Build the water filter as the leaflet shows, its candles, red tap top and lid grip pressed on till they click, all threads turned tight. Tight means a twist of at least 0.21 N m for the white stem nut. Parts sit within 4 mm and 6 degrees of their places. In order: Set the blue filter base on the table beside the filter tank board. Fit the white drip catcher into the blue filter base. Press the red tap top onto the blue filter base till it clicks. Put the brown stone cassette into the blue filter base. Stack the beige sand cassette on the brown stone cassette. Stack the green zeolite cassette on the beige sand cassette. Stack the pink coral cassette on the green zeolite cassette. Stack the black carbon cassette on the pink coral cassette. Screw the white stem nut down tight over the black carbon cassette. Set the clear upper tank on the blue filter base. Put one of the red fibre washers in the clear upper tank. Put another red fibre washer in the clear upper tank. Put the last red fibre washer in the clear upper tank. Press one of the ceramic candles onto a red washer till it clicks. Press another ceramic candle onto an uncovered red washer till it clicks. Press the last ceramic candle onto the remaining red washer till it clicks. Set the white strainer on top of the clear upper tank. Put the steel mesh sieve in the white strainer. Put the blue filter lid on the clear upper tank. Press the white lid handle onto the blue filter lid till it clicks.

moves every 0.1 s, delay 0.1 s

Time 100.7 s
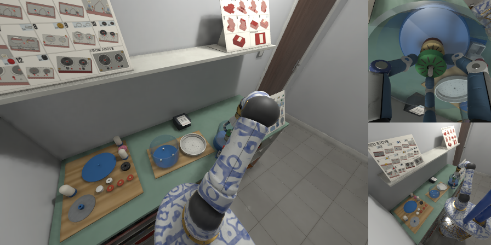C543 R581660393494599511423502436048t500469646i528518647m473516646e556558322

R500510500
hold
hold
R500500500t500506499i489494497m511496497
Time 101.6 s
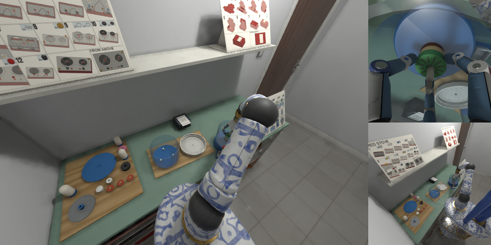C543 R581664393494599511423502436052t500467646i530519647m471517647e557559323

Rt500494500i504503500m495503500
Ri504502500
Ri503501500
R499498500i501499500
R499486500
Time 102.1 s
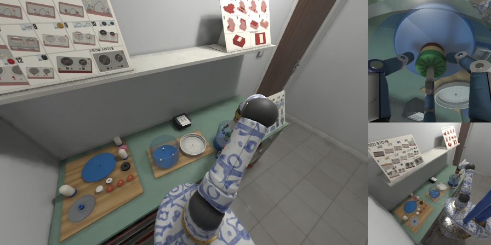C543 R581664393494599511423502436062t500461646i534521647m466520647e557559323

R497472500
R489461499499502500500
R480457498499504500500
R469461497499505500500
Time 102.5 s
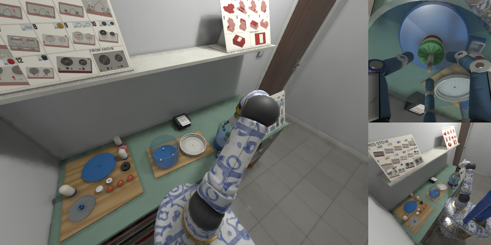C543 R579653393494599511422502437063t500461646i534520647m466520647e553554319

R460468497498506501500
R454481496498508501500
R450492496498509501500
R449499496498509501500
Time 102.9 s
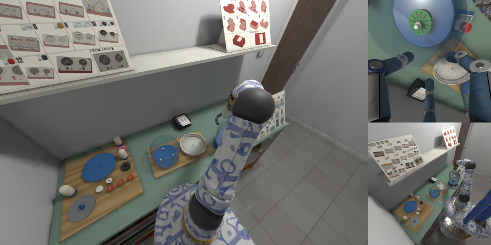C543 R562640391495599510416501445063t500461646i534520647m466520647e542546314

R448502496499509501500
R448504496499508501500
R447504496498508501500
R449504496498509501500
